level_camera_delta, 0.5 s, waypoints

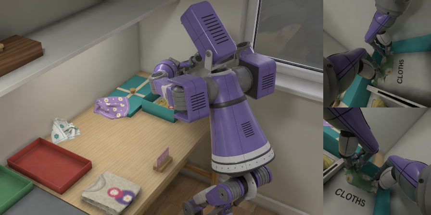R 120 1195 2129, -8 99 8, -80 -11 59, 0, tips 17 34 124, 21 49 125, 7 49 125, -13 47 122. L 73 1194 2059, 4 100 7, 6 6 -100, 0, tips 15 -39 125, 21 -54 127, 4 -51 126, -13 -47 122. Base. Camera 1281, 0 55 83, 100 0 0

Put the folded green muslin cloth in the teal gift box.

R533536477498500497499t502532485i497479490m498492495r500501500 L532537477498500497500t505464482i498523490m501510495r500499500 B500500500
